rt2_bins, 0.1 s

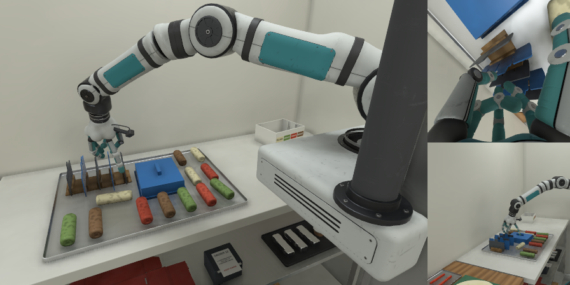R 676 493 993, 36 0 -93, 1 100 0, 21, tips 0 -18 147, 111 -36 130, 10 15 147, -11 15 147, 20 6 93. Base. Camera -229 492 1375, 84 -38 -39, -42 -91 0

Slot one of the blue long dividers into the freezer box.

0 128 128 123 128 128 128 222 128 128 128 128 128 128 128 128 128 128 128 128 128 128 128 128 128 128
